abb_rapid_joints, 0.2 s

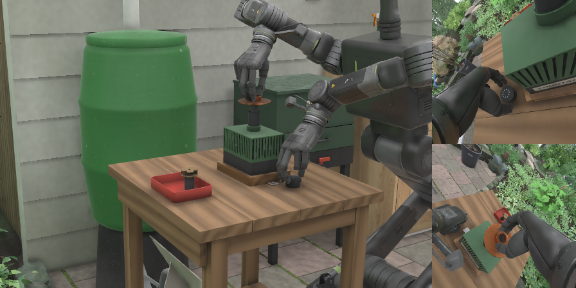R joints 130 24 -102 98 89 -62 53, 532 -1 224, 0 0 -100, 91 42 0, 27, tips 15 26 124, 24 66 125, 6 68 125, -10 42 56, -22 42 50. L joints 115 34 -118 120 55 -76 110, 493 130 31, 0 0 -100, -97 -26 0, 51, tips 15 -15 124, 24 -81 126, 6 -81 125, -10 -40 66, -21 -39 59. Torso joints 184. Base. Camera 1424 1340 519, -48 -84 -26, -87 50 1
T_ROB_R: MoveAbsJ [129.5,24.2,-102.5,98.3,88.5,-62.1,53.3], vmax, fine, tool0;
T_ROB_R: g_MoveTo 26.5;
T_ROB_R: Set_thumb [15.4,25.6,124.0];
T_ROB_R: Set_index [24.1,66.4,125.2];
T_ROB_R: Set_middle [6.4,67.9,125.2];
T_ROB_R: Set_ring [-9.9,42.4,56.0];
T_ROB_R: Set_little [-21.9,41.9,50.5];
T_ROB_L: MoveAbsJ [114.9,34.0,-117.8,120.0,54.5,-76.3,109.7], vmax, fine, tool0;
T_ROB_L: g_MoveTo 50.6;
T_ROB_L: Set_thumb [15.1,-15.2,124.3];
T_ROB_L: Set_index [23.5,-80.9,125.8];
T_ROB_L: Set_middle [6.3,-80.7,124.9];
T_ROB_L: Set_ring [-9.7,-40.4,66.0];
T_ROB_L: Set_little [-20.9,-38.9,59.4];
Set_torso [184.5];
Set_base [0.0,0.0,0.0];

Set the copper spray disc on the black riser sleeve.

T_ROB_R: MoveAbsJ [128.1,24.4,-103.3,99.5,86.3,-61.0,55.0], vmax, fine, tool0;
T_ROB_R: g_MoveTo 11.9;
T_ROB_R: Set_thumb [17.1,44.2,118.4];
T_ROB_R: Set_index [22.4,57.5,123.0];
T_ROB_R: Set_middle [5.9,58.3,122.1];
T_ROB_R: Set_ring [-10.0,42.6,55.8];
T_ROB_R: Set_little [-21.5,41.9,50.4];
T_ROB_L: MoveAbsJ [114.3,33.9,-117.9,119.8,53.8,-76.2,110.1], vmax, fine, tool0;
T_ROB_L: g_MoveTo 53.8;
T_ROB_L: Set_thumb [15.0,-12.3,124.3];
T_ROB_L: Set_index [23.5,-81.0,125.9];
T_ROB_L: Set_middle [6.3,-81.2,125.1];
T_ROB_L: Set_ring [-9.8,-40.4,66.5];
T_ROB_L: Set_little [-21.3,-39.0,60.1];
Set_base [-0.1,0.0,0.0];
